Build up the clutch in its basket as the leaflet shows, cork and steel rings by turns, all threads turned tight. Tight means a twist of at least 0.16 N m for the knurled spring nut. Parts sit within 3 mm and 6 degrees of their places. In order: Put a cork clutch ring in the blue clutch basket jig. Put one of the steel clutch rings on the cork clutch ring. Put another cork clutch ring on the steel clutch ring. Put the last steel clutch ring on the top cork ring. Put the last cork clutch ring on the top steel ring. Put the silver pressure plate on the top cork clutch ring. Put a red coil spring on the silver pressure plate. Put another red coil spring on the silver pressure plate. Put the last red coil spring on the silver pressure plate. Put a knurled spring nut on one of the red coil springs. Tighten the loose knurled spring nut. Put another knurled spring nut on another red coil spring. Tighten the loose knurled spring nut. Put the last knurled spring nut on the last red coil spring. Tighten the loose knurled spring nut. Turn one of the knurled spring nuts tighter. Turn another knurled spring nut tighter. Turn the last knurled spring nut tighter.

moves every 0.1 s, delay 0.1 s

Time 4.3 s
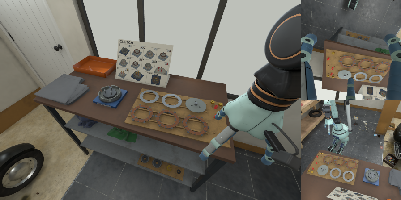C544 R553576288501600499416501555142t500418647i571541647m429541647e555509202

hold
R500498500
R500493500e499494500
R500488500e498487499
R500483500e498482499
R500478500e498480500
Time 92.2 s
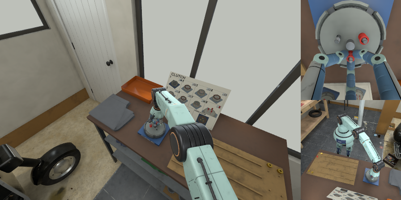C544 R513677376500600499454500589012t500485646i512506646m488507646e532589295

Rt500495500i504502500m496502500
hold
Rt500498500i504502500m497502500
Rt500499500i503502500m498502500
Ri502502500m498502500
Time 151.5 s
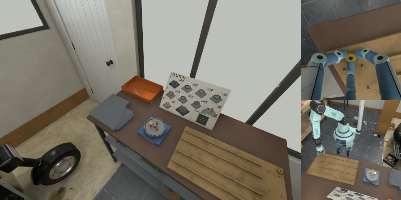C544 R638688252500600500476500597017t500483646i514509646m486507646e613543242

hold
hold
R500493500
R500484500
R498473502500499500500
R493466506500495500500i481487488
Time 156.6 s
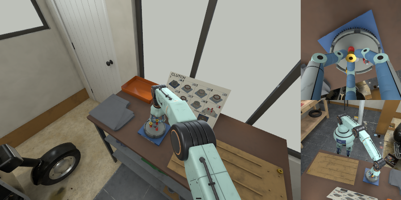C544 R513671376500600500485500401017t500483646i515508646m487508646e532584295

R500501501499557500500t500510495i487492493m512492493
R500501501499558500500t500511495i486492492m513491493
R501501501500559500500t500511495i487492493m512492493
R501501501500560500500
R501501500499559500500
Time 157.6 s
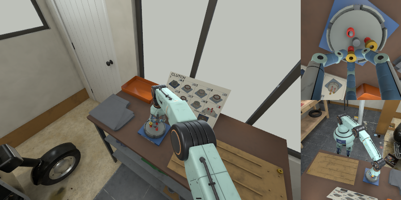C544 R514672376501600500431500573017t500483646i515509646m486508646e532585295

R500501500500558500500
R501501500500558501500
R500501500500559501500
R500501500500559500500t500510495i487493493m510492494
R500501500500559500500
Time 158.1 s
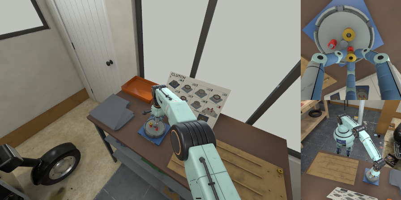C544 R514672376501600500535500594017t500483646i515508646m487508646e532585295

R500501500500559501500
R500501500500558501500
R500501500499559501500
R500501500499558500500
R500501500500560500500
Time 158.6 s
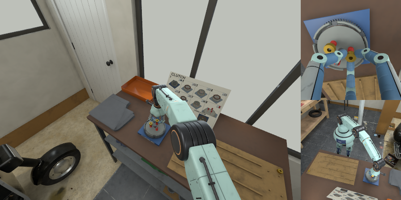C544 R514672376500600499600500508017t500483646i515509646m486507646e532585295

R499501500500558500500
R499501500500559500500
R500501501500558500500
R500501501500554500500t500508497i491494496m509495496
R500501500500533500500t500503499i497498499m503498499
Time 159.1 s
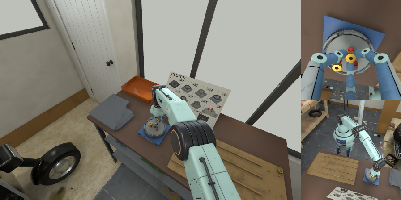C544 R513672376500600500553500415018t500483646i515509646m486508646e532585295

R500501500500512500500t500499500i501500500m499500500
Rt500497500i503502500m497501500
Rt500496500i503502500m496502500
Ri503502500
Ri501501500m497502500
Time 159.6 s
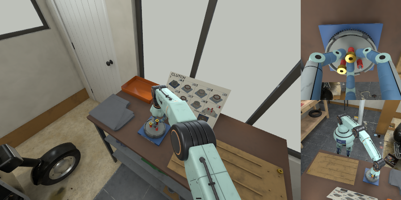C544 R513672376500600500543500410026t500478646i518511646m482509647e532585295

Rt500499500i501501500m498502500
R500499500500495500500t500499500
R500498500500475500500t500499500i501500500
R500497500500453500500
R500497501500443500500
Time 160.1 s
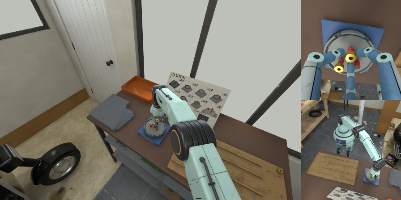C544 R513671376500600500573500432030t500477646i520511646m480511647e532584295

R500499501500441500500
R500501500500440500500
R500501499501441500500
R500500500501441500500
R500499500500441500500
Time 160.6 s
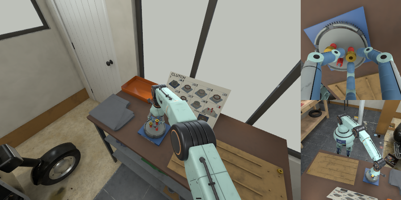C544 R513671376500600500593500537030t500477646i520511646m480511647e532584295

R500500500500442500500
R500500500500441500500
R500500500500440500500
R500500500501442500500
R500500500501442500500
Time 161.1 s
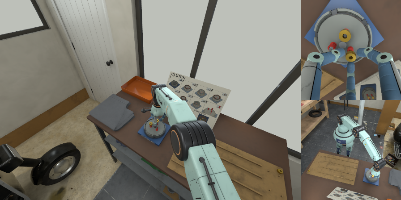C544 R513671376500600500506500600030t500477646i520511646m480511647e532584295

R500500500500442499500
R500500500500442499500
R500500500501441500500
R501500500501441500500
R501500500500442500500
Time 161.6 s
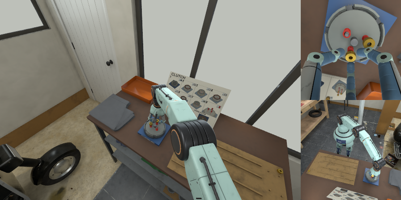C544 R513671376500600501413500549030t500477646i520511646m480511647e532584294

R500500500500441499500
R500500501501441499500
R500500500501441500500
R500500500500440500500
R500500500500441500500
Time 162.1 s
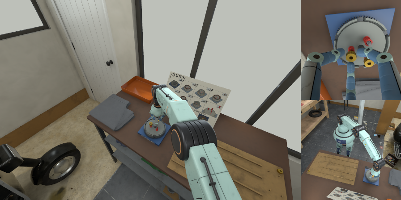C544 R514671376500600500418500443030t500477646i520511646m480511647e532584295

R500500500501441500500m501500500
R500502500501442500500t500504499i496498499m505497498
R500503500500446499500t500504500i497498500m504498500
R500503500500466499500t500504500i497498500m504498500
R500501500500489500500t500504501i497499501m500500501
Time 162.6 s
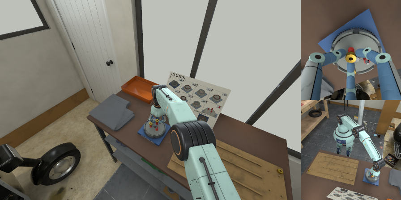C544 R514672376500600500500500400023t500481646i517509646m483510646e532585295

Rt500504500i497498500m498501500
Rt500505500i496498500
Rt500501500i499500500m501499500
Rt500505497i495497497m507496497
Rt500509495i490494494m512493495
Rt500511495i487492493m513493494
R500500500t500509496i490494495m510494496
Rt500507497i492495496m507496497
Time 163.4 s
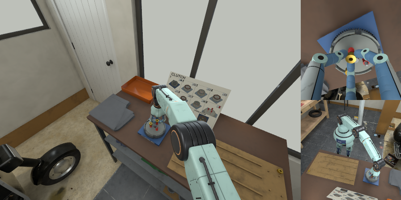C544 R514672376500600500502500400018t500484646i514508646m485509646e532585295

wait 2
R500500500500525500500
R500500500500550500500
R500500500500558500500t500508497m508494496
R500500500500559500500t500509496i490494495m509493495
R500500500500559500500t500510495i488493494m510493494
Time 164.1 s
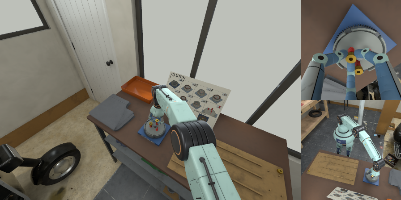C544 R514672376500600500436500423018t500484646i515508646m485509646e532585295

R500500500500558501500m511492494
R500500500499559501500
R500500501499559500500
R500500501499558500500i487493493
R500500501500559500500
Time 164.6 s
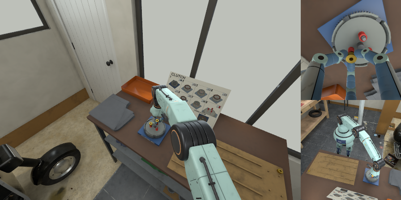C544 R514672376500600500403500524017t500484646i515508646m485509646e532585295

R500500501500560500500
R500500501500559500500
R500500501500558501500
R500500501500558501500
R501500501500560500500
